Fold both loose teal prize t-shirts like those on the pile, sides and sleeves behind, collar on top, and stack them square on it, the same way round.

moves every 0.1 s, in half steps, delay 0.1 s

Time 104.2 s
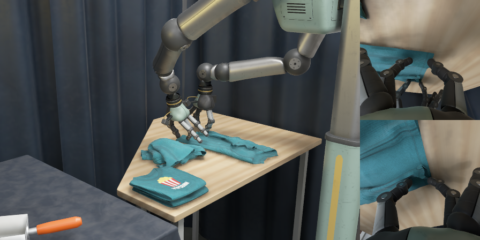C517 R529647697498600503444497583032t500474645i523602629m500524647r477602629e611569661 L507647674523594524421503562031t500525645i523397629m500476647r477397629e501539594

R503516499 L501508498
hold
R503508499 L501506498
hold
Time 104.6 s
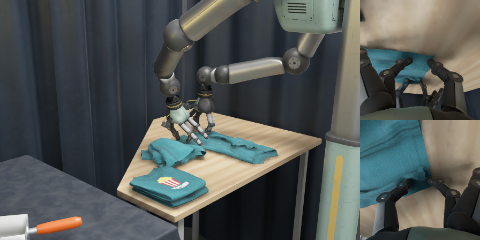C517 R529648697498600503444497583032t500475644i523602629m500524647r477602629e611569661 L507648674522594525421502562031t500525645i523397629m500476646r477397629e502540594

Rt500499501
Rt500500501m500498500 Lt500500501m500501500
R503508497t500503501m500494500 L504506495t500496500m500505500
R505508493 L507506494
R508508492t500504501m500495500 L508506492t500496500
R507508494t500504501m500494500 L508506492t500496500m500505500
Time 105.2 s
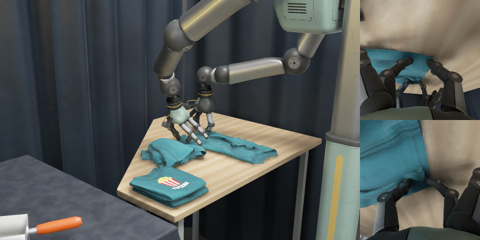C517 R529648696499600503444497583025t500477644i523602629m500520647r477602629e611569661 L508648674522594525421502562025t500522644i523397629m500479646r477397629e502540593

R508508492t500504501m500494500 L508506492
R508508492t500504501m500494500 L508506492t500496500m500504500
R507508494t500504500m500494499 L508506491m500504500
R507508494t500504500m500494499 L508506491t500497501m500504501
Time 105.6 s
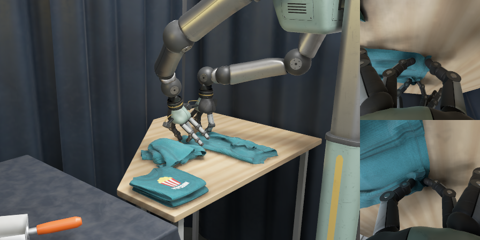C517 R530648695498600503444497583015t500482645i523602629m500515647r477602629e612570660 L509648673522594525421502562018t500519644i523397629m500484646r477397629e501540592

R508508492t500504500m500494499 L508506492t500497501m500504501
R508508492t500504501m500495500 L508506492t500497501m500504501
Rt500503501m500495500 L508506492t500496500m500505500
Rt500503501m500499500 L505506493496500498500t500495500m500505500
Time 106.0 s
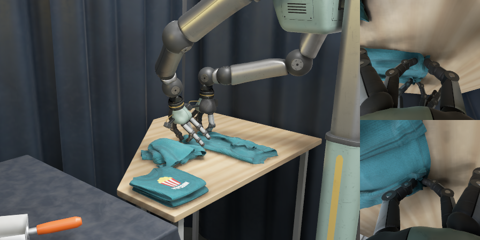C517 R531648694498600503444497583008t500486644i523602629m500512647r477602629e613570660 L510648672522594525421502562010t500517645i523397629m500489647r477397629e501540591

R505508498504500502500t500504498m500491496 L502508496493502495500t500495500m500505500
R505508498508500506500t500514493i500495504m500475487r500496504 L501508498491504490500t500495500m500505500
R505508498510502507500t500523487i500494505m500462476r500494505 L503508497489506486500t500496500m500506500
R504508500510502507500t500525486i500494505m500461473r500494505 L504506495488506488500t500501500m500507499
